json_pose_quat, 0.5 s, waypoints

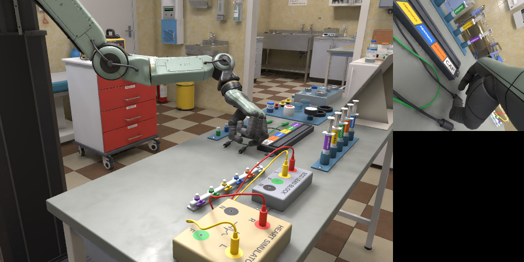R 535 423 17, 8 -37 -93, 99 9 5, 9, tips 22 37 128, 23 77 131, 8 52 90, -13 48 79. Base. Camera 1053 -318 375, -66 68 -33, 72 70 1
{"arm": {"position": [0.535, 0.423, 0.017], "rotation": [0.158, 0.665, 0.722, -0.108], "gripper": 0.009, "thumb": [0.022, 0.037, 0.128], "index": [0.023, 0.077, 0.131], "middle": [0.008, 0.052, 0.090], "ring": [-0.013, 0.048, 0.079]}, "base": [0.000, 0.000, 0.000]}

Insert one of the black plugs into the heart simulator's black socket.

{"arm": {"position": [0.538, 0.412, -0.001], "rotation": [0.158, 0.665, 0.722, -0.107], "gripper": 0.008, "middle": [0.008, 0.052, 0.089]}}
